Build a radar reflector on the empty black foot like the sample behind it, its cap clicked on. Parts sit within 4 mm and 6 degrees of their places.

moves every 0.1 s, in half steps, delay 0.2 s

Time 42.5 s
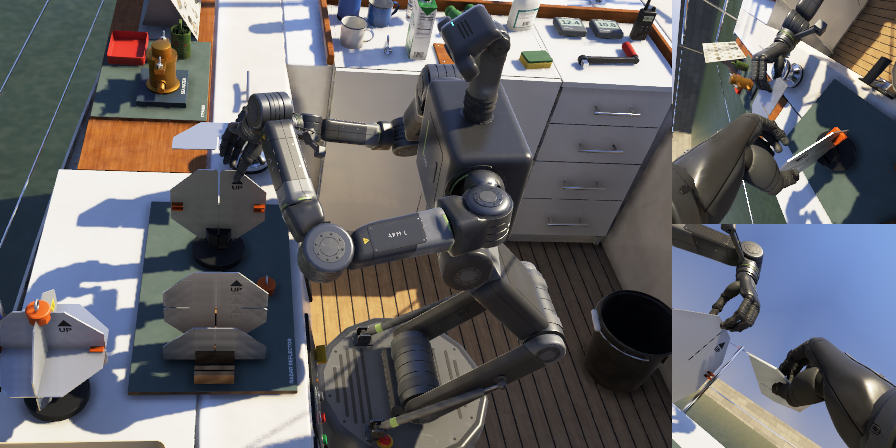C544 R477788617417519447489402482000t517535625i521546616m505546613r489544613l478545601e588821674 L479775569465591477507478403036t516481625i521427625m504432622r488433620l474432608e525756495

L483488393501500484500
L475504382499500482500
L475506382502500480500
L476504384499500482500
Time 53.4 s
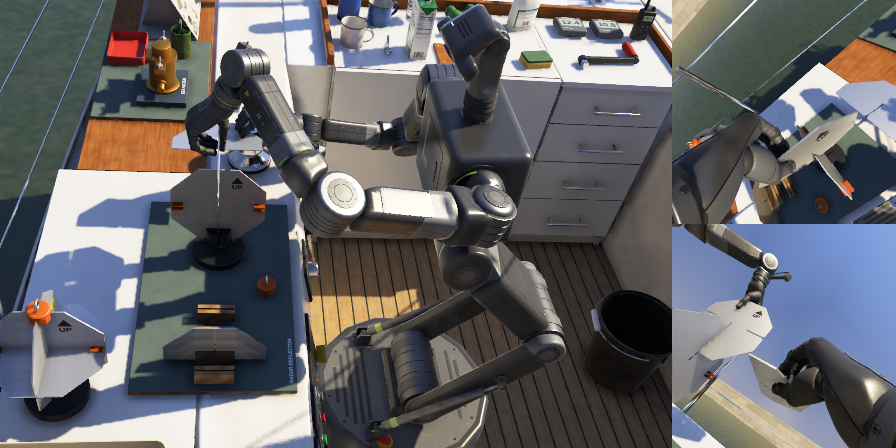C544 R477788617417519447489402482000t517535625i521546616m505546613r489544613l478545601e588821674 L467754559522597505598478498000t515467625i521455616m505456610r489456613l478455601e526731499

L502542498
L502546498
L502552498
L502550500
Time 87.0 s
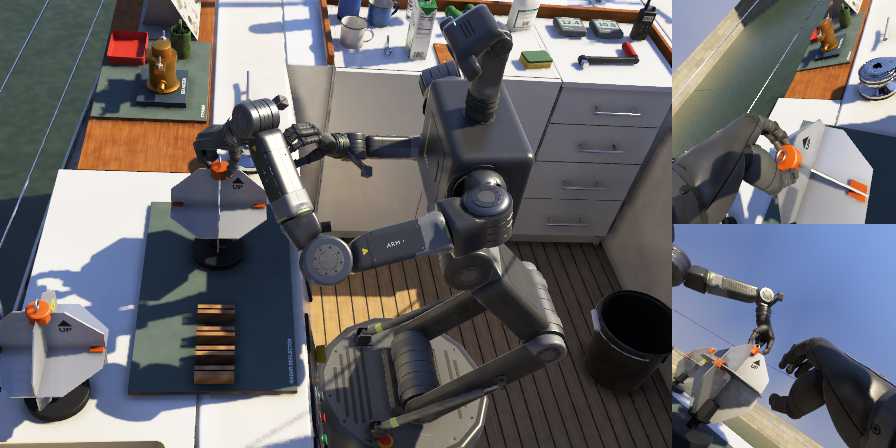C544 R507795609419520445489402481040t515519624i521574625m504574625r487575622l473576609e618820668 L469772567501600502581501441033t516479624i524431625m507430624r490457556l478459551e526767498

hold
hold
hold
hold
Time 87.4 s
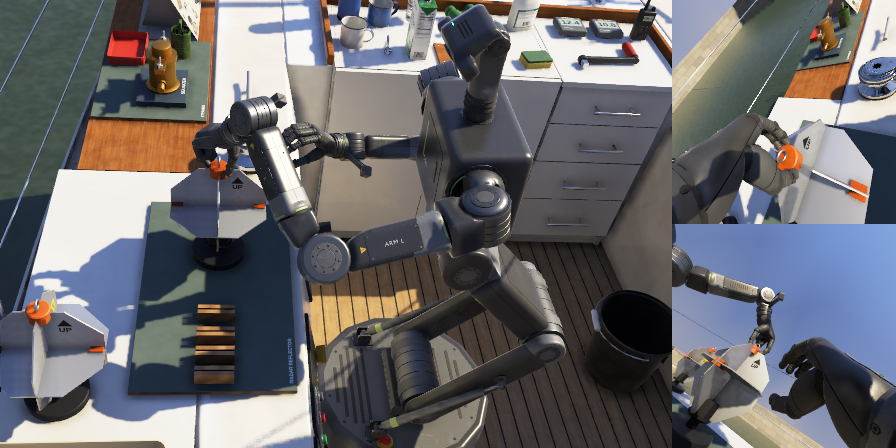C544 R506795609419520445489402481040t515519624i521574625m504574625r487575622l473576609e618820668 L469771567501600502581500441034t516479624i524431625m507430625r490457556l478459551e526766498

L502500498
L503504496
L503504496
hold
hold
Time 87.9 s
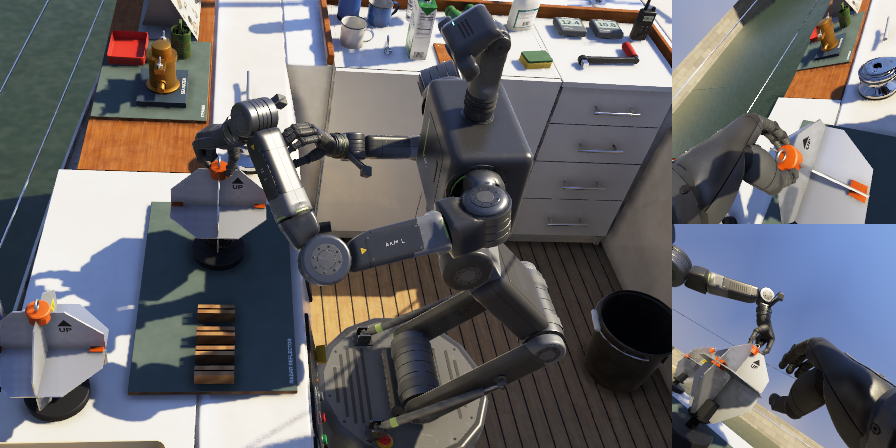C544 R507795609419520445489402481040t515519624i521574625m504574625r487575622l473576609e618820668 L469771567501600502581500441034t516479624i524431625m507430625r490457556l478459551e526766498

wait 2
Lt502478495i499510498m499510497
Lt500501500i500501500m500501500
Li500499500m500499500
Lt500501500i500498500m501498500
Lt500501500i500498500m500498500
Lt500502500i500498500m500498500
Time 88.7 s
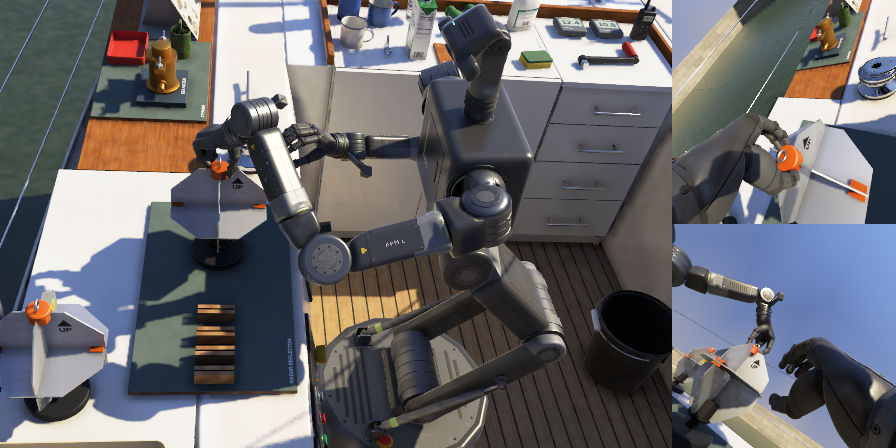C544 R507795609419520445489402481040t515519624i521574625m504574625r487575622l473576609e618820668 L469771567501600502581500441038t516482624i524429625m507428625r490457556l478459551e526766498

Lt500507499i500492500m500491500r500502504l500501502
Lt500511499i500487500m500487500r500501503l501502505
Lt500512500i500485500m500485500r500502507l500501504
Lm500492500r500501504
Lr500500503l500500502
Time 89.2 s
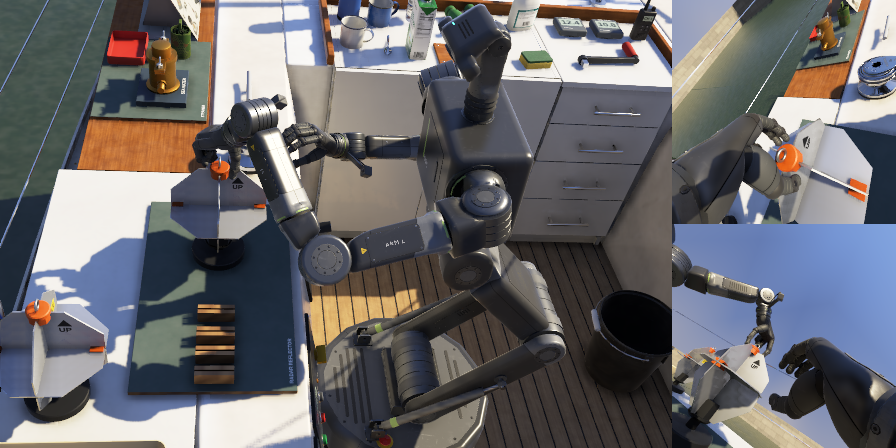C544 R507795609419520445489402481040t515519624i521574625m504574625r487575622l473576609e618820668 L469772567502600502581500441058t516490624i524418625m507417625r490458559l478460555e526766498

Lr500500502
Lr500500502
Lr500500502l500500502
L500494500r500500502
L500488498l501500501
L503472496r500501501l501500501
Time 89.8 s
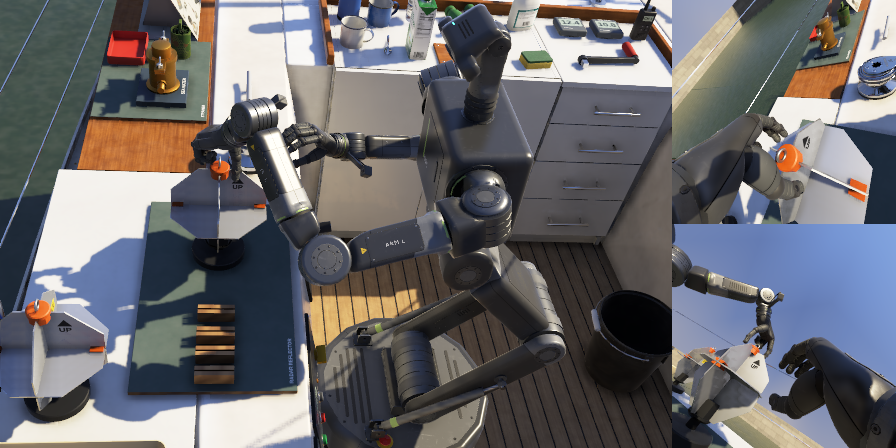C544 R507795609419520445489402481040t515519624i521574625m504574625r487575622l473576609e618820668 L469772567502600502581500441071t516496624i524411625m507411625r490459564l478460558e526766498

L505450493
L520440479l500501501
L543446453
L561460430
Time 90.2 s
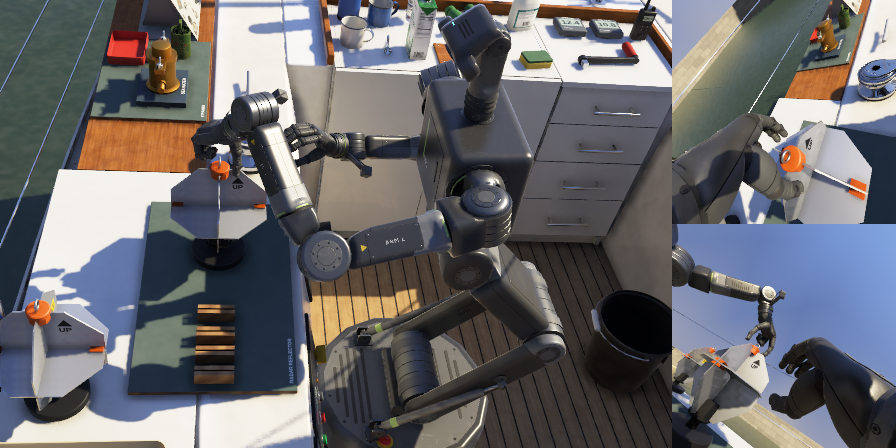C544 R507795609419520445489402481040t515519624i521574625m504574625r487575622l473576609e618820668 L470767566502600502581500441071t516496624i524411625m507411625r490460566l479460559e525763499

L569468419e529498428
L574472418e538488415
L574472418e544480412
L574472418e553474410
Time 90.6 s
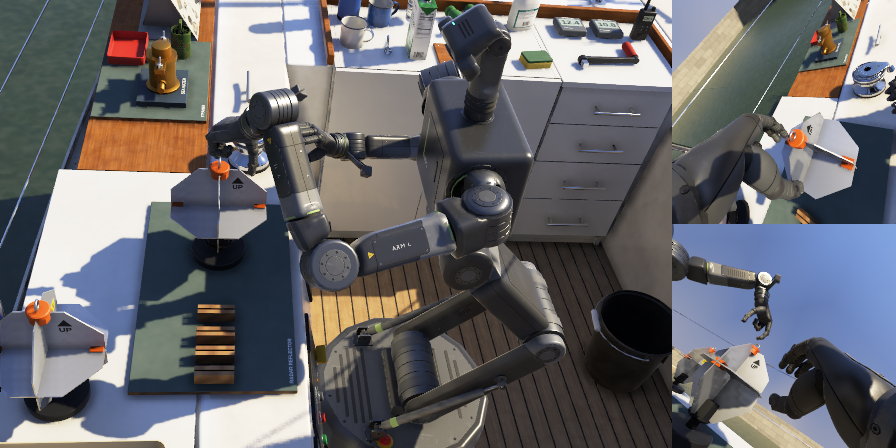C544 R507795609419520445489402481040t515519624i521574625m504574625r487575622l473576609e618820668 L480758555501600502581500441071t516496624i524411625m507411625r490460566l478461560e528761489

L573472420e561472411
L568476427e556480429
L556480439e554478439
L536486458e543478455
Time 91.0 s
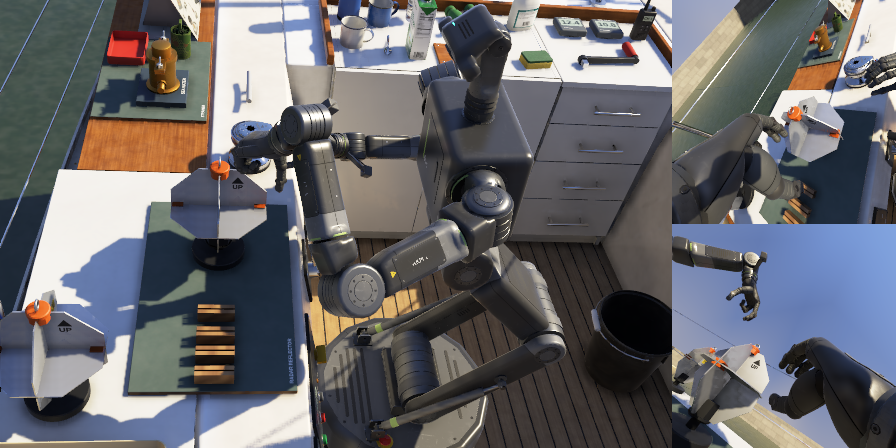C544 R507795609419520445489402481040t515519624i521574625m504574625r487575622l473576609e618820668 L493753540501600502581501441071t516496624i524411625m507411625r490460566l478461560e539756471

L516492480e525486474
hold
hold
hold
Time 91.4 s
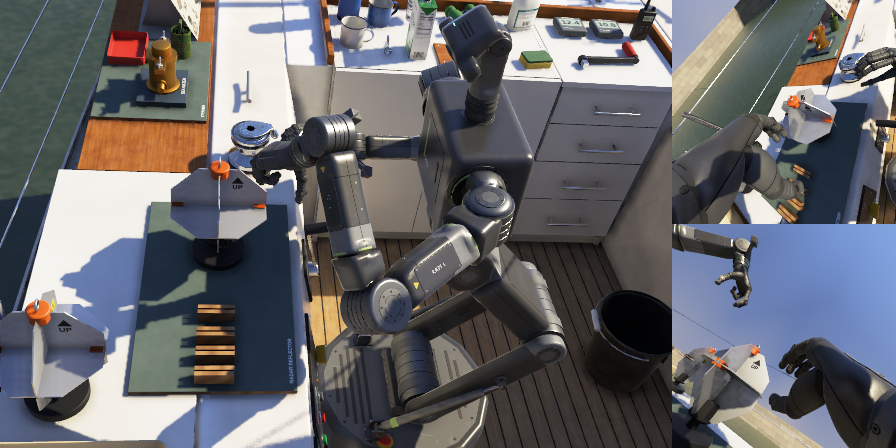C544 R507795609419520445489402481040t515519624i521574625m504574625r487575622l473576609e618820668 L503749529501600502581500441071t516496624i524411625m507411625r490460566l478461560e547753461

hold
hold
hold
hold
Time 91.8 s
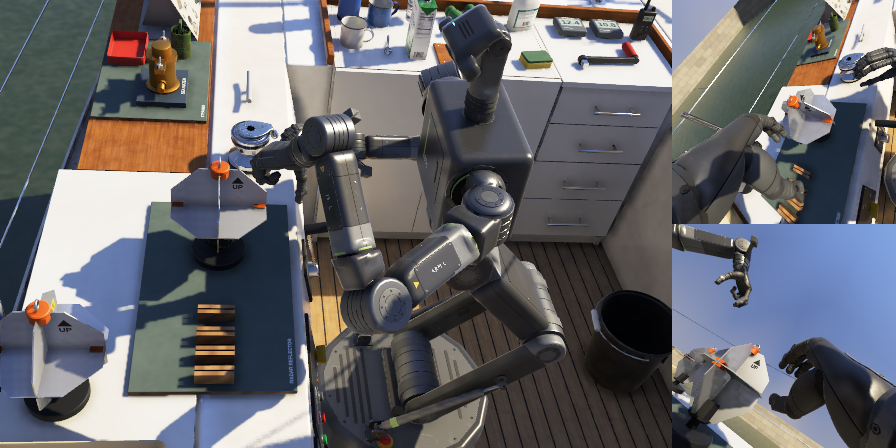C544 R507795609419520445489402481040t515519624i521574625m504574625r487575622l473576609e618820668 L503749529501600502581500441071t516496624i524411625m507411625r490460566l478461560e547753461

hold
hold
hold
hold
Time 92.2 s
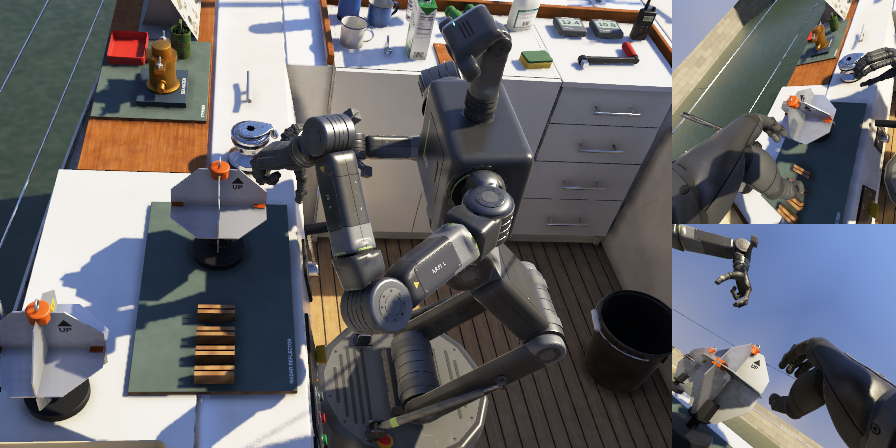C544 R507795609419520445489402481040t515519624i521574625m504574625r487575622l473576609e618820668 L503749529501600502581500441071t516496624i524411625m507411625r490460566l478461560e547753461

hold
